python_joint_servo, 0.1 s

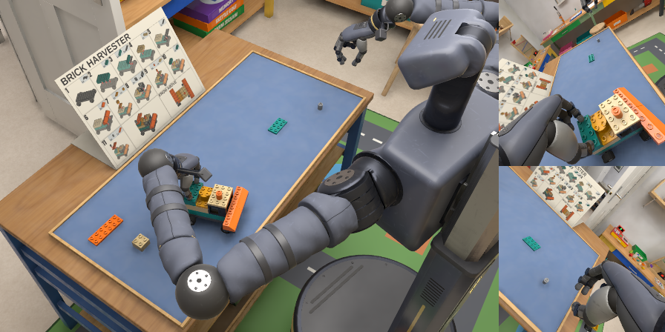R joints 99 76 -93 122 80 -60 25, 483 -274 912, 0 0 -100, 91 42 0, 19, tips 15 30 124, 24 64 125, 6 64 125, -10 40 66, -21 39 60. L joints 49 84 -50 108 111 -63 -38, 444 347 855, -6 -3 -100, -55 84 1, 22, tips 15 -22 125, 15 -74 125, 6 -44 70, -10 -42 61, -21 -39 56. Torso joints 566. Base. Camera -243 756 1859, 49 -43 -76, -66 -75 0
right.servo_j([1.726, 1.334, -1.618, 2.137, 1.403, -1.041, 0.436])
right.gripper.move(0.019)
right.move_thumb(0.015, 0.030, 0.124)
right.move_index(0.024, 0.064, 0.125)
right.move_middle(0.006, 0.064, 0.125)
right.move_ring(-0.010, 0.040, 0.066)
right.move_little(-0.021, 0.039, 0.060)
left.servo_j([0.853, 1.461, -0.864, 1.889, 1.933, -1.097, -0.669])
left.gripper.move(0.022)
left.move_thumb(0.015, -0.022, 0.125)
left.move_index(0.015, -0.074, 0.125)
left.move_middle(0.006, -0.044, 0.070)
left.move_ring(-0.010, -0.042, 0.061)
left.move_little(-0.021, -0.039, 0.056)
torso.move(0.566)
base.move(0.000, 0.000, 0.000)

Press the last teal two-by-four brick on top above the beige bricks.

right.move_middle(0.006, 0.063, 0.125)
right.move_little(-0.021, 0.039, 0.059)
left.servo_j([0.856, 1.460, -0.862, 1.890, 1.932, -1.101, -0.665])
left.gripper.move(0.029)
left.move_thumb(0.015, -0.016, 0.125)
left.move_index(0.015, -0.077, 0.125)
left.move_middle(0.006, -0.043, 0.074)
left.move_ring(-0.010, -0.041, 0.063)
left.move_little(-0.021, -0.040, 0.058)
